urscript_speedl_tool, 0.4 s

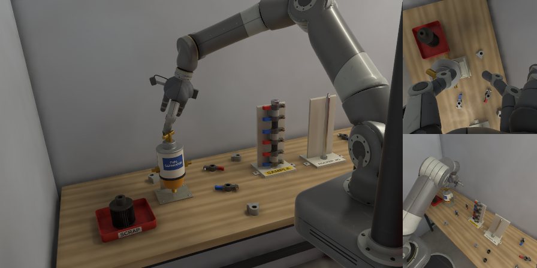R -142 393 1130, -37 93 0, -2 -1 100, 58, tips 0 -43 176, 30 124 157, 0 38 178, -30 124 157. Camera 642, -2 36 93, 100 6 0

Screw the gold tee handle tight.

speedl(in_tool([-0.077, -0.077, -0.032, 0.00, 0.00, 0.00]), a=5)
rq_move(164)
set_thumb([0.000, 0.005, 0.000])
set_index([0.000, 0.000, 0.000])
set_middle([0.000, 0.000, 0.000])
set_ring([0.000, 0.000, 0.000])
